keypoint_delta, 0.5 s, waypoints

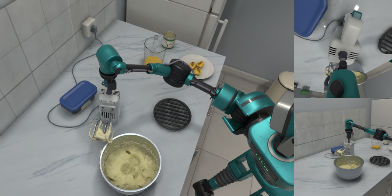R -81 729 609, -1 100 -3, 91 2 42, 0. Camera 892, 8 77 63, 100 -10 0

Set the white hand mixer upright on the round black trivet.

R503451502497499498497499498
